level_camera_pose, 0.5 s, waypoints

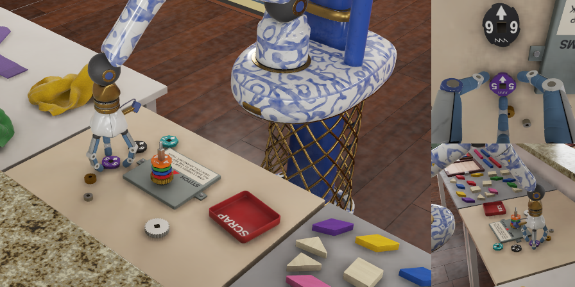R -242 965 1333, -1 100 -1, 32 -1 -95, 57, tips 0 -36 146, 32 19 146, -31 18 146. Base. Camera 980, 1 56 83, 100 -2 0
R439741583499600499532499405057t500500500i500500500m500500500 B500500500

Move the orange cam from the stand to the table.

R449718578499600499532499405058
